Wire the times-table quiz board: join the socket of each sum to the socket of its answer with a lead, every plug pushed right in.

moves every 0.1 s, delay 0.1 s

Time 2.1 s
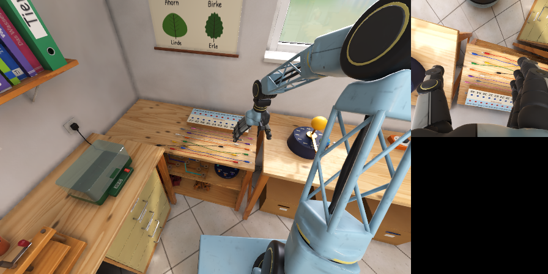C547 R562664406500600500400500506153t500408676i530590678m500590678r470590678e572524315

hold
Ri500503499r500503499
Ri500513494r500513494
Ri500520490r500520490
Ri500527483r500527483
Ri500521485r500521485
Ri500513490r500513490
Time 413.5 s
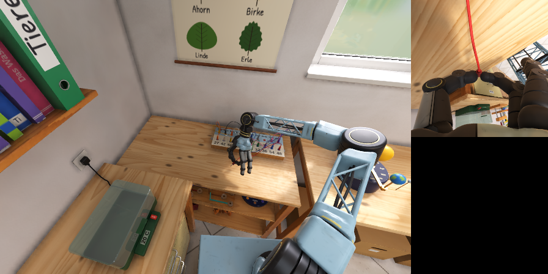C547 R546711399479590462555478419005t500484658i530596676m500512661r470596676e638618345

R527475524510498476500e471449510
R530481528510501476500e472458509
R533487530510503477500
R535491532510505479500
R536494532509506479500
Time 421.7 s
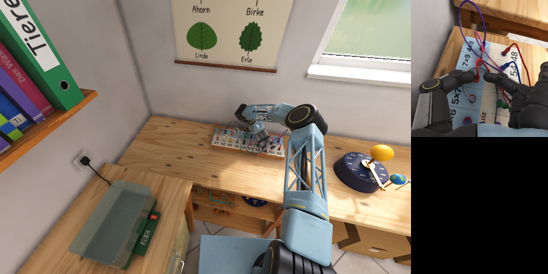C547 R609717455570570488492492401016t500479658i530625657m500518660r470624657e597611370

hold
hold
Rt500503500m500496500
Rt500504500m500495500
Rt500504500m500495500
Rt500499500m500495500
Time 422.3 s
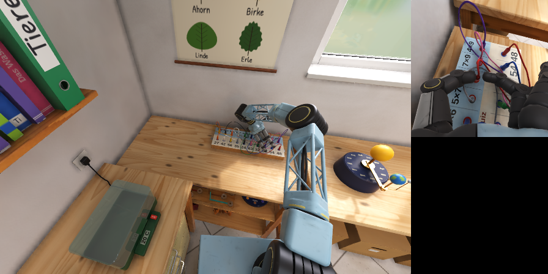C547 R609717456570570488491492401011t500482658i530625657m500515660r470625656e597611370

Rm500495500
Rm500495500
Rm500495500
Rm500495500
Rt500505498i500499501m500495497r500499501
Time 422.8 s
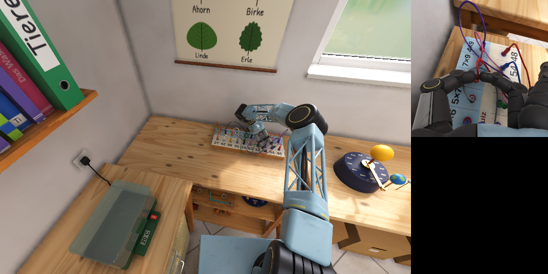C547 R609717456570570488491492401005t500480658i530625657m500508661r470625656e597611370

Rt500511495i500495505m500487491r500493506
Rt500517491i500493506m500479484
Rt500517491i500493506m500477483r500492506
R501502500t500517490i500492506r500492506
R501505500t500517490i500492506m500476482r500492506
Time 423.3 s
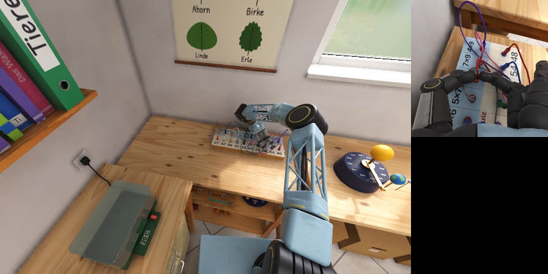C547 R609717456570570488491492401004t500481659i530618662m500508661r470618662e597611370

R501507499i500492506r500492505
R502510499i500492505r500492505
R502511499i500492505r500492505
R501511499t500516491i500494504m500478485r500492505
R499511499i500494503r500492505
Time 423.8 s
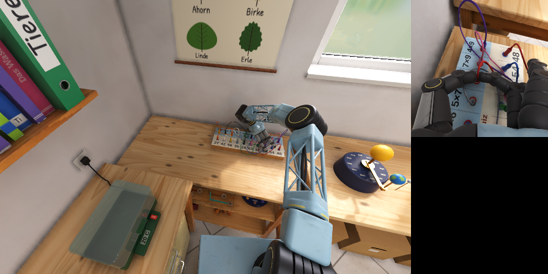C547 R610719456570570489491493401000t500484657i530606671m500506658r470606671e597612371

R500512499
R500513499
Ri500496502
hold
hold
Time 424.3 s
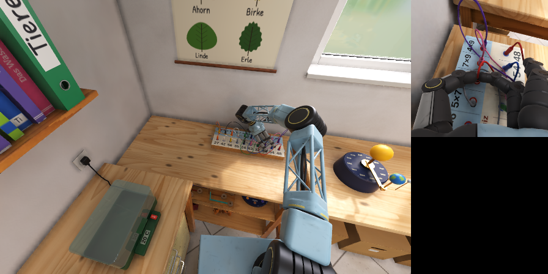C547 R611720456570571488491492401000t500484657i530600674m500506659r470599675e598613371

hold
R500504498t500514493i500499500m500479487r500499500
R500500498t500507496i500507496m500490492r500507496
R500499499t500495501i500520488m500508499r500516490
R499498499t500488501i500523485m500520501r500516490
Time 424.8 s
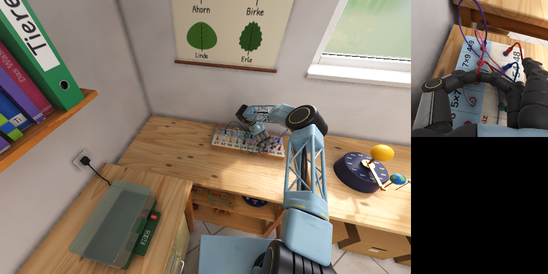C547 R610719456570571488491492401000t500484657i530601673m500507659r470603673e598612370

R493492500t500486502i500517488m500521502r500517487
R487483501500500500500i500511491m500514502r500515488
R483469501500500502500t500496501r500509492
R484459501500500506500t500499500m500501500r500503497
R489451501501500514500t500500499
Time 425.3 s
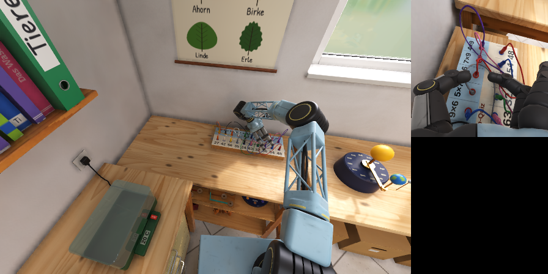C547 R605710456569572488492492401033t500471659i530624657m500527660r470624657e596607370

R493451500501500523500r500502498
R496452500502500528500r500503497e543473471
R495454500502500529500r500503497e543482471
R493451499502500527500e537485473
R490450495501500521500r500503497
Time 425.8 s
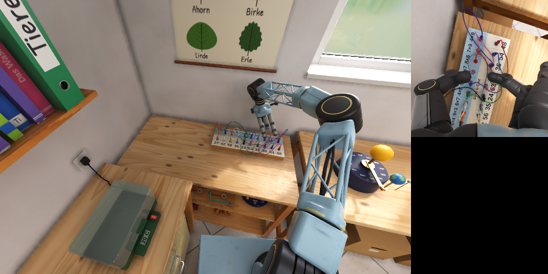C547 R600686456534594492496493400033t500471657i530625657m500527660r470619662e611592358

R480462483500498509500r500503497
R467480472499495496500r500506495
R460493466498493485500
R460498465498493478500r500505496
R462501466498493475500r500503497
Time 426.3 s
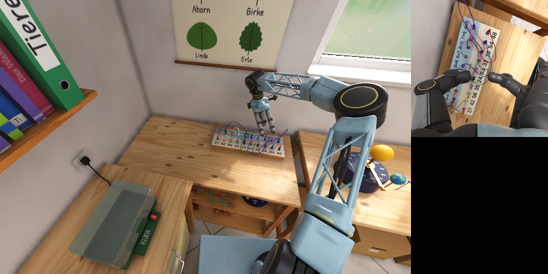C547 R586673445536593494503492400033t500471657i530625657m500527660r470623659e614579350

R461502466498494474500e454484515
R461502465499494474500
R461503465501494474500
R462503464504492475500
R462505464508490477500
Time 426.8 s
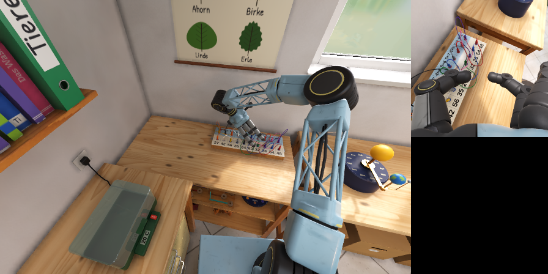C547 R567673427574568501511490401033t500471657i530625657m500527660r470625657e591569356

R463508464510486481500e458497510
R464511464510483484500e462500509
R466517464509481487500e464505510
R467524466507481490500e464512513
R474533473504484493500e469523517
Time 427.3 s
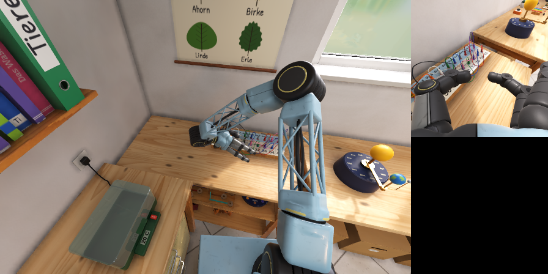C547 R548679409585541534538500407033t500471657i530625657m500527660r470625657e570568362

R483538482502488495500e474528518
R492536491500493497500e475522513
R497527496499496498500e475510506
R499514499e484502501
hold
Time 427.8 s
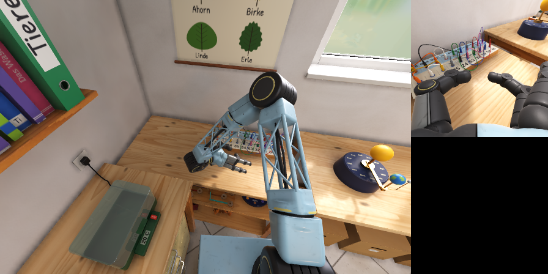C547 R541695403580533549552499415033t500471657i530625657m500527660r470625657e555578369

hold
hold
hold
hold
hold
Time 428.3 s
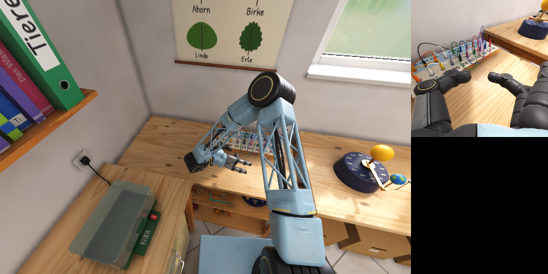C547 R541695403580534549552499415033t500471657i530625657m500527660r470625657e554578368

hold
hold
hold
hold
hold
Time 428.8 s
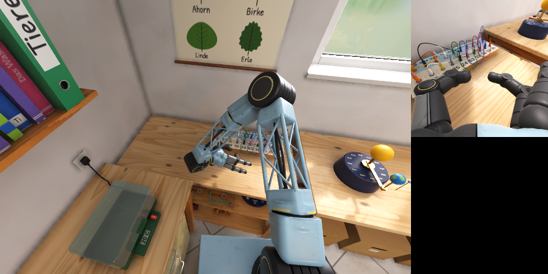C547 R541695403580534549552499415033t500471657i530625657m500527660r470625657e554578368

done
